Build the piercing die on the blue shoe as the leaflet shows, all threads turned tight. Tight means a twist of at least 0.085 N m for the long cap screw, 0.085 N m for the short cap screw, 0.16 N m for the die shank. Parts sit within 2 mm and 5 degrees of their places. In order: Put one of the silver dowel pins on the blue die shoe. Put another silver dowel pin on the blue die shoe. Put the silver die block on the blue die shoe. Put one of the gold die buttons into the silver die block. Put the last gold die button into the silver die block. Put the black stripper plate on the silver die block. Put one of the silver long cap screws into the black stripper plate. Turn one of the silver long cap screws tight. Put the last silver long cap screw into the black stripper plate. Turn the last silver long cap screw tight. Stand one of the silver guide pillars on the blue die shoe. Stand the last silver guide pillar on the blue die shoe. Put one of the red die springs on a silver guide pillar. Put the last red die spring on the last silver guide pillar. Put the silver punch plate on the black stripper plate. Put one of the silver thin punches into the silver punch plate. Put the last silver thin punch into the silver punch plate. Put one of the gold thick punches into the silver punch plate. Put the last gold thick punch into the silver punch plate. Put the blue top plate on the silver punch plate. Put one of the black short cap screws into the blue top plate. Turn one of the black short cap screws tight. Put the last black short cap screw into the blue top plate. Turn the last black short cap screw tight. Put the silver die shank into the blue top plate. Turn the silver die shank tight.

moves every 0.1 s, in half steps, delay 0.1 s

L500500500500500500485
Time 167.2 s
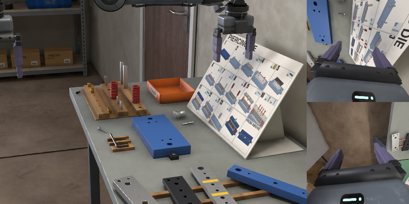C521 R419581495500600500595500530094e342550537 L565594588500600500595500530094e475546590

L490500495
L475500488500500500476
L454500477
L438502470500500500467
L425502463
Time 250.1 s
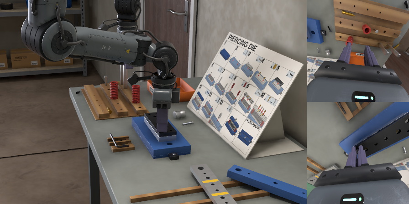C521 R513637554500600500521500598009e448557503 L483616642500600500470500595040e437506684

R503502500501612499500e495498510
R503502500500612500500e499500501
R503502500500612500500e500500503
R501502499499614499500e500500500
R501502499499614499500e499500501
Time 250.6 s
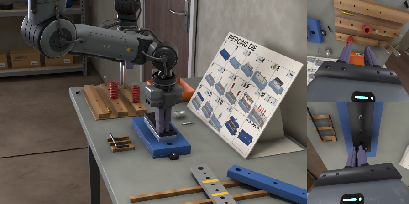C521 R513637554499600500595500530009e447557506 L483616642500600500470500595040e437506684

R500502500500612500500e500500500
R500502500500612500500e500500497
R499502499499610499500e500498500
R499502499500602500510e500500500
R497502500500566500500
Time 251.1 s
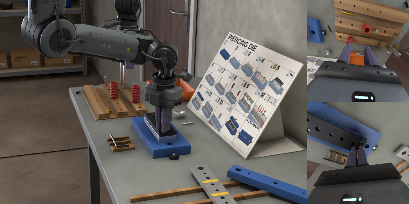C521 R513637554500600500566500425009e447557506 L484616642500600500470500595040e437506684

hold
hold
R500500500500492500500
R503498500500452500500
R503498500500408500500e518508451
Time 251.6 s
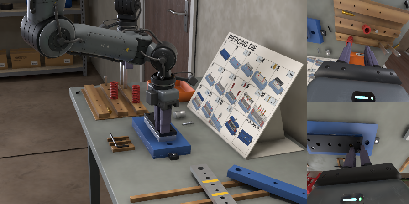C521 R513638554500600500551500414019e447557506 L483616642500600500470500595040e437506684

R501498499500390500500
R501498499500386500500
R499498501501386501500
R499498501501388501500
R500500500501388501500
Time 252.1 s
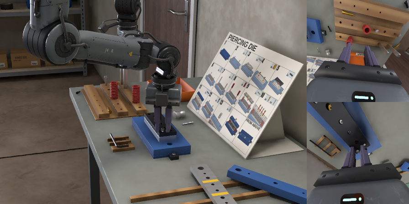C521 R513637554500600500600500495019e451558494 L484616642500600500470500595040e437506684

R500500500500388500500
R501498499500388500500
R500498500501388501500
R501500501501388501500e526500484
R501500501501388501500
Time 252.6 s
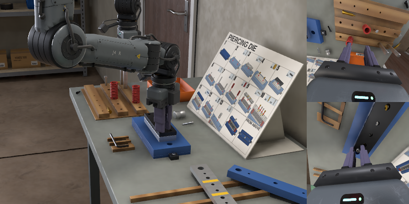C521 R513637554500600499551500586019e456559487 L484616642500600500470500595040e437506684

R501500499501388501500
R499500501501388501500
R499500501500388500500
R500500500500388500500e551494494
R501500499500388500500
